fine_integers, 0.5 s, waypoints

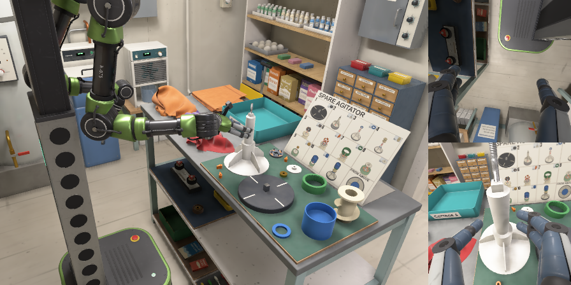R 500 -281 1042, 91 1 -42, 1 -100 0, 57, tips 0 -38 145, 12 37 147, -12 37 147. L 152 220 844, 10 0 -99, -99 0 -10, 126, tips 0 75 145, 12 -74 147, -12 -74 147. Base. Camera -195 -1216 1645, 45 74 -50, 86 -50 3
50004,-28051,104245,-26428,-129,-16879,5708,0,-3762,14549,1151,3657,14655,-1152,3656,14655,15178,22045,84388,-21685,21685,-1120,12610,0,7518,14543,1152,-7408,14654,-1151,-7408,14654,0,0,0

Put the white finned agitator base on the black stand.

52502,-28112,103782,-26433,-122,-16873,5700,0,-3757,14556,1152,3690,14659,-1151,3690,14659,15187,22048,84379,-21684,21682,-1111,12610,0,7519,14542,1151,-7410,14652,-1152,-7410,14652,-4,0,0
